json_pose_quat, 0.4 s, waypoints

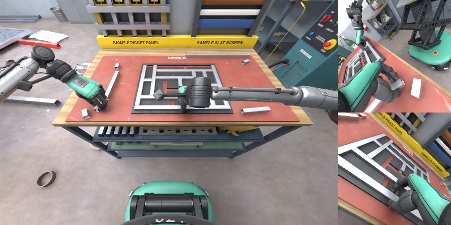R 489 -57 31, 0 1 -100, 100 2 0, 15, tips 15 31 124, 23 61 125, 6 61 125, -10 42 56, -22 42 51. L 495 310 28, 0 0 -100, 31 95 0, 19, tips 15 -27 124, 24 -61 126, 6 -61 125, -10 -41 66, -21 -39 59. Base. Head 0 41. Camera 193 0 426, 56 0 -83, 0 -100 0
{"right": {"position": [0.489, -0.057, 0.031], "rotation": [0.001, -0.700, -0.714, -0.003], "gripper": 0.015, "thumb": [0.015, 0.031, 0.124], "index": [0.023, 0.061, 0.125], "middle": [0.006, 0.061, 0.125], "ring": [-0.010, 0.042, 0.056], "little": [-0.022, 0.042, 0.051]}, "left": {"position": [0.495, 0.310, 0.028], "rotation": [0.000, -0.159, -0.987, 0.000], "gripper": 0.019, "thumb": [0.015, -0.027, 0.124], "index": [0.024, -0.061, 0.126], "middle": [0.006, -0.061, 0.125], "ring": [-0.010, -0.041, 0.066], "little": [-0.021, -0.039, 0.059]}, "base": [0.000, 0.000, 0.000], "head": [-0.001, 0.718]}

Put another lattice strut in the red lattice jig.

{"right": {"rotation": [0.002, -0.701, -0.714, -0.003], "thumb": [0.015, 0.030, 0.124], "index": [0.023, 0.062, 0.126], "little": [-0.021, 0.041, 0.051]}, "left": {"position": [0.495, 0.308, 0.045], "gripper": 0.001, "thumb": [0.016, -0.041, 0.121], "index": [0.023, -0.056, 0.123], "middle": [0.006, -0.056, 0.122], "ring": [-0.010, -0.041, 0.062], "little": [-0.020, -0.040, 0.055]}, "head": [0.000, 0.717]}
